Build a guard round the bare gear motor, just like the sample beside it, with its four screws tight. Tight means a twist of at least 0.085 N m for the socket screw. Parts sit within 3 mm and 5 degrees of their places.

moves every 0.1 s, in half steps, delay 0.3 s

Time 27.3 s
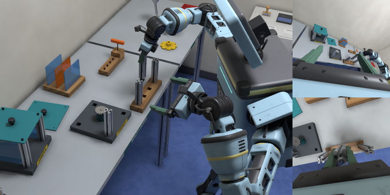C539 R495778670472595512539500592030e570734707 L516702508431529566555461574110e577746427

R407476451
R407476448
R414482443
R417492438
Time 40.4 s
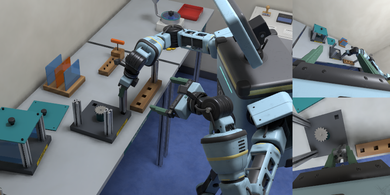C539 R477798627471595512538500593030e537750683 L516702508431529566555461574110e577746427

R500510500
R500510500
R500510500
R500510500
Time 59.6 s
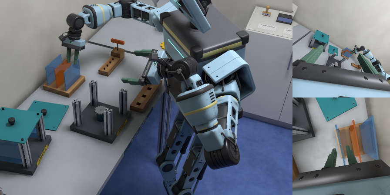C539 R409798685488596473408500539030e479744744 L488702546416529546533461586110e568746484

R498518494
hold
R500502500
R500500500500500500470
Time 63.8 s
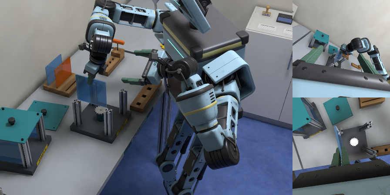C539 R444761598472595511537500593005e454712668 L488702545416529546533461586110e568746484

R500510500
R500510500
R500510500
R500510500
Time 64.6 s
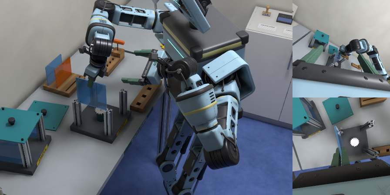C539 R444765598472595511537500593005e454714668 L488702545416529546533461586110e567746484

hold
hold
R500508500
R500518500
R501534502
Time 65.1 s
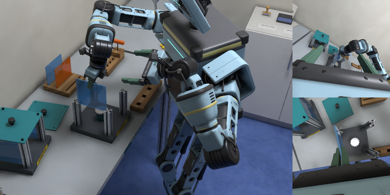C539 R444766598472595511537500593005e454714668 L488702545416529546533461586110e567746484

R501546502
R500560500
R500568500e496530498
R500572500e498530497
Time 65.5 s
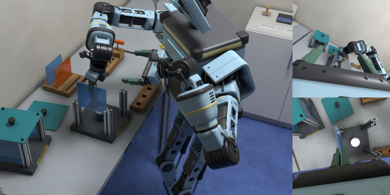C539 R444773598472595511537500593005e453718668 L488702545416529546533461586110e568746484

R500568500e498534497
R501564502e498534497
R501560502e498530497
R500544500
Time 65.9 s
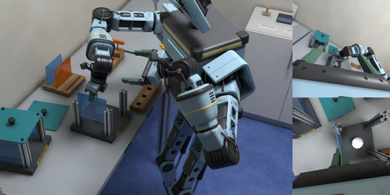C539 R444788598472595511537500593005e452725667 L488702545416529546533461586110e568746484

R500530500
R500516500
R501508502
hold
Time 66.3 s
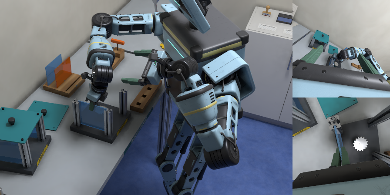C539 R444798598472595511537500593005e452731667 L488702545416529546533461586110e568746484

hold
R500500500
hold
R500500500500500500519
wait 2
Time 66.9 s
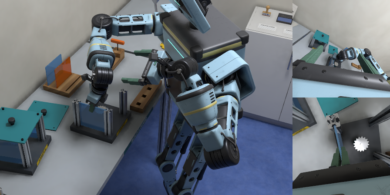C539 R444799598472595511537500593005e452731667 L488702545416529546533461586110e568746484

R500500500
R500498500
R500488500
R500470500
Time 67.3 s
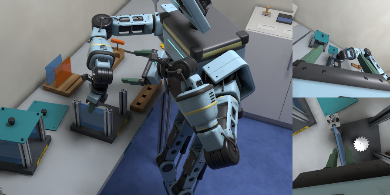C539 R444799598472595511537500593024e452731667 L488702545416529546533461586110e568746484

R500442500
R498422504500498500500
R488422518500490500500e501454529
R482438537500482500506
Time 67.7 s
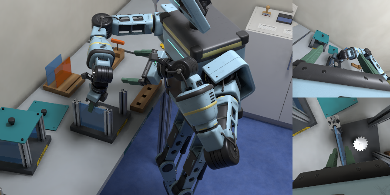C539 R444792598472595511537500593024e452728668 L488702545416529546533461586110e568746484

R468464562500472500500
R457492582500462500500
R453504592500458500500
R452508595500456500500e514506617
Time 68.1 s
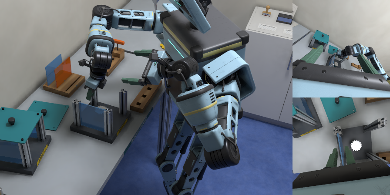C539 R441779603471595508527501596030e452721678 L488702545416529546534461586110e568746484

R452510595500454500500e523508616
R452508598501454502500e532512612
R452510598501454502500e539516604
R452510598500454500500e544516597
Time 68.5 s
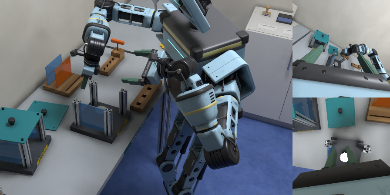C539 R431781623470595498496501600030e454723704 L488702546416529546534461586110e568746484

R453512597500454500500e546516585
R452510598501454502500
R452508598501454502500
R453512597500454500500
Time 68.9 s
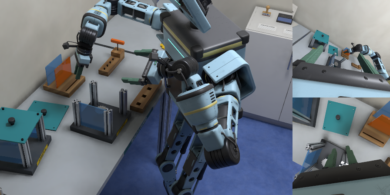C539 R420783644472595488462501593030e463726725 L488702546416529546534461586110e568746484

R453510597500454500500
R453508599501454502500
R454510598501454502500
R456514594501456502500
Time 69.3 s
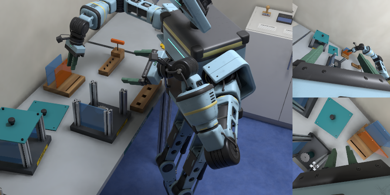C539 R408785667479595477430501572030e471730737 L488702545416529546534461586110e568746484

R464520577501462502500e501502502
R472526561501470502500
R483524534501482502500
R493520515
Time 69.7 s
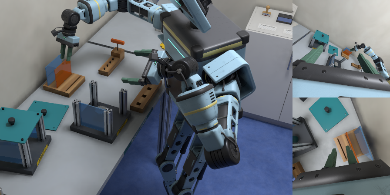C539 R400787685486595472413501549030e474731740 L488702546416529546533461586110e568746484

R498512504500498500500
hold
hold
hold
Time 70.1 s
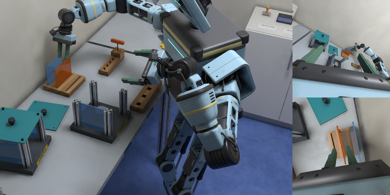C539 R397792692488595471408501539030e473733739 L488702546416529546533461586110e568746484

hold
hold
hold
R502500499
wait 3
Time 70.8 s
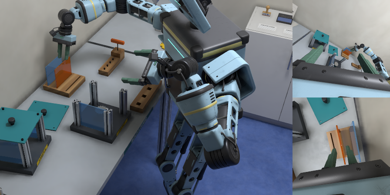C539 R397792692488595471408501539030e473733739 L488702545416529546533461586110e568746484

R499506498
R498512497
R497524492
R496534491
R495540489
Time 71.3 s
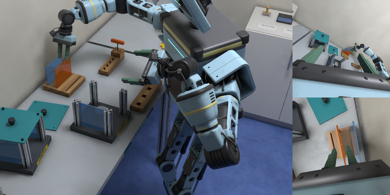C539 R397793691488595471408501539030e473733739 L488702546416529546533461586110e568746484

R494540492
R495528493
R498516494
hold
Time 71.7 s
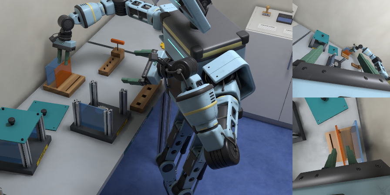C539 R396801689489595471408501539030e471736736 L488702545416529546533461586110e568746484

R500504500
R500502500500500500470
hold
hold
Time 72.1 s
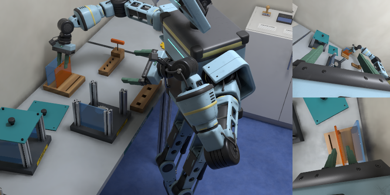C539 R395804688488595471408501539029e470736736 L488702545416529546533461586110e568746484

hold
hold
hold
R500486500
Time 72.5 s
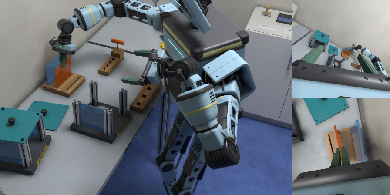C539 R395804688488595471408501539005e470737736 L488702546416529546533461586110e568746484

R500468500
R500440500
R502418496
R509410481e503468505
R521418463e501468502
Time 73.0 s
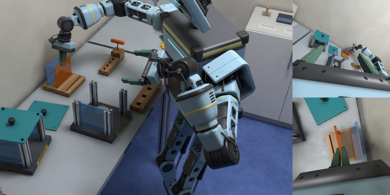C539 R395797688488595471408501539005e471735737 L488702546416529546533461586110e568746484

R533432440
R543444423
R550456411500498500500
R550458408
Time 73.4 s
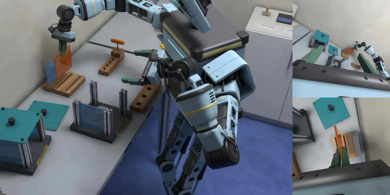C539 R400780681488595471408501539005e472729737 L488702546416529546534461586110e568746484

R552458407e484478477
R550458408e480474472
R552458407e477476467
R553462409e474478460
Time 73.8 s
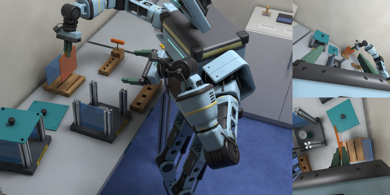C539 R411770662488595471408500538005e469725734 L488702546416529546533461586110e568746484

R552456407e474476457
R550458408500498500500e474470450
R550468411e474472445
R547470418e478474447
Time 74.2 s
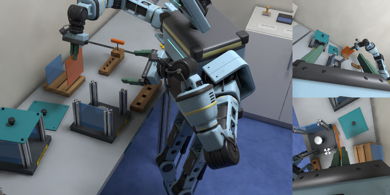C539 R422761642488595471408500538005e464720726 L488702546416529546534462586110e568746484

R537492437e483486458
R523512457e488498472
R511522478e494506487
R505524494e496510498
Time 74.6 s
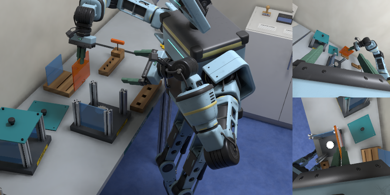C539 R432756625488595472407500538005e459715714 L488702545416529546533461586110e568746484

R502514499e500506503
Re501502502
hold
hold
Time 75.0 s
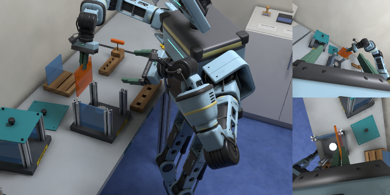C539 R434761622489595471407500538005e458716712 L488702546416529546533461586110e567746484

hold
hold
R500498503
R500500503
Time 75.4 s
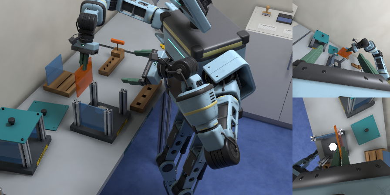C539 R434761622489595471407500537005e458716712 L488702545416529546533461586110e568746484

R498500501
hold
hold
hold
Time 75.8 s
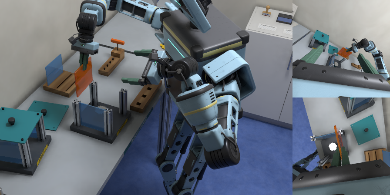C539 R433761623488595471407500537005e458716713 L488702546416529546533461586110e568746484

R502500499
R502504499
R500506497
R500508497
R502510499
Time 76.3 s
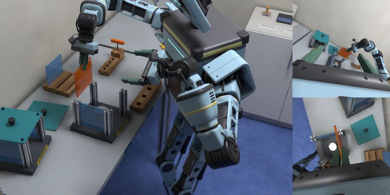C539 R434761622488595471407500537005e458716712 L488702546416529546533461586110e568746484

R500510500
R500508500
R500508500
R500510500
